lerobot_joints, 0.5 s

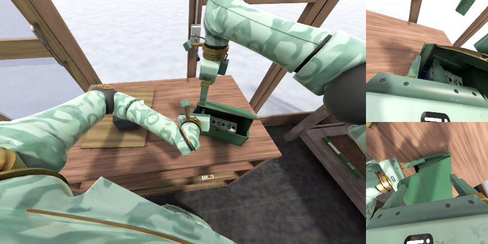R joints 108 -8 -85 57 134 -120 15, 537 79 217, 0 0 -100, 100 3 0, 110. L joints 78 29 -100 124 37 -123 153, 526 96 110, 92 6 -38, 13 -98 16, 30. Torso joints 254. Base. Camera 171 28 501, 56 22 -80, 37 -93 0
{"right_j1.pos": 107.9, "right_j2.pos": -8.0, "right_j3.pos": -85.2, "right_j4.pos": 57.3, "right_j5.pos": 134.1, "right_j6.pos": -119.6, "right_j7.pos": 15.0, "right_grip.pos": 100, "left_j1.pos": 77.7, "left_j2.pos": 29.0, "left_j3.pos": -100.5, "left_j4.pos": 124.2, "left_j5.pos": 37.0, "left_j6.pos": -123.3, "left_j7.pos": 153.1, "left_grip.pos": 28, "t1.pos": 254.4, "forward.pos": 0.0, "left.pos": 0.0, "turn_left.pos": 0.0}

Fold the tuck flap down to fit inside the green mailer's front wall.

{"right_j1.pos": 107.7, "right_j2.pos": -8.0, "right_j3.pos": -85.2, "right_j4.pos": 57.3, "right_j5.pos": 133.9, "right_j6.pos": -119.5, "right_j7.pos": 14.9, "right_grip.pos": 100, "left_j1.pos": 63.2, "left_j2.pos": 29.0, "left_j3.pos": -87.8, "left_j4.pos": 132.6, "left_j5.pos": 37.6, "left_j6.pos": -139.0, "left_j7.pos": 150.3, "left_grip.pos": 28, "t1.pos": 255.3, "forward.pos": -0.1, "left.pos": 0.0, "turn_left.pos": 0.0}
